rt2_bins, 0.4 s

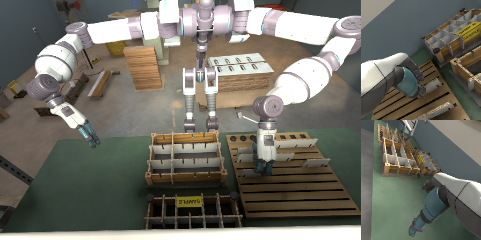R 624 -575 186, 0 0 -100, 66 75 0, 119, tips 21 -14 152, 30 130 154, 6 130 155. L 764 159 104, 5 -1 -100, -100 1 -5, 14, tips 21 -41 153, 29 -75 155, 6 -75 155. Base. Camera 1138 -123 772, -70 -4 -71, 1 100 -6

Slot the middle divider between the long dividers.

0 128 128 128 128 128 128 0 128 128 128 128 128 128 128 128 128 128 128 126 128 128 128 225 128 128 128 128 128 128 128 128 128 128 128 128
